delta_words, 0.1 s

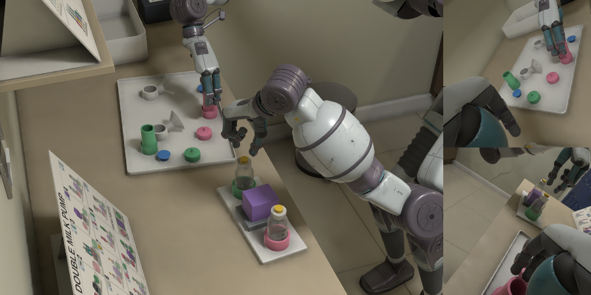R -53 1131 1627, 2 100 -2, 26 -3 -97, 53, tips 21 21 153, 33 95 155, 9 95 154. L 41 1044 1276, 1 100 -1, 82 -1 -58, 16, tips 21 -33 154, 23 -83 155, 9 -55 91. Base. Camera 1213, -1 64 77, 100 1 0

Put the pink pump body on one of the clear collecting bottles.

R down 22 tipaway 0t500501500i500500500m500500500 L down 1 tipaway 0 close 1t500500500i500501500m500500501 B500500500
